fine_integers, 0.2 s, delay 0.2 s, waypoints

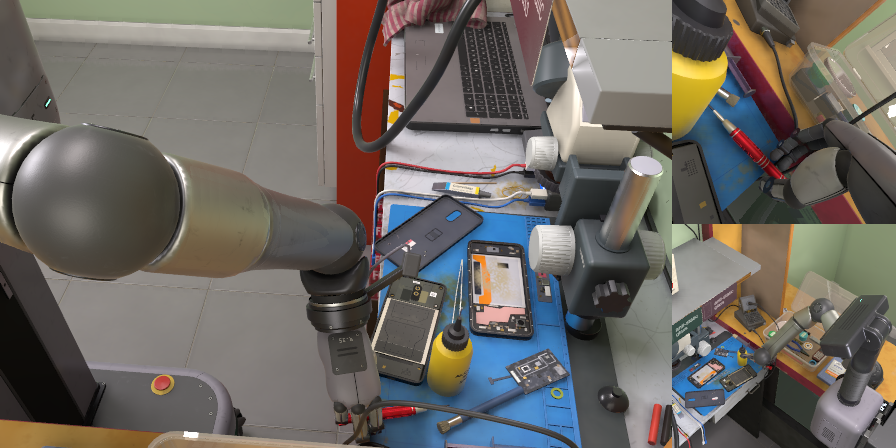R 485 -180 23, 5 2 -100, 23 -97 -1, 17, tips 13 25 105, 20 55 105, 5 54 106, -9 35 50. Camera 487 -531 654, -6 71 -70, 100 9 0
48485,-17994,2278,-31099,-3556,-750,1719,1301,2453,10452,2005,5473,10539,516,5389,10555,-860,3455,4959

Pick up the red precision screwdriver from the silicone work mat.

48120,-17907,2053,-32463,-3631,-1080,1711,1312,2419,10456,2010,5502,10552,513,5315,10552,-860,3455,5159
